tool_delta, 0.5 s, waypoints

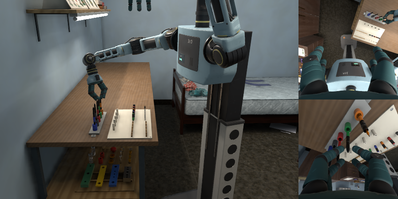R -285 473 1314, 26 92 -29, 76 -2 64, 17, tips 19 -17 131, 19 17 131, -19 16 131, -19 -17 131. L -39 -6 1007, 0 100 0, -32 0 95, 112, tips 19 66 131, 19 -66 131, -19 -66 131, -19 66 131. Base. Camera 614, 0 35 94, 100 0 0

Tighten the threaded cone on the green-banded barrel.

R509514496439501359501t500499500i500500500m500500500r500500500 L500500500500500500500
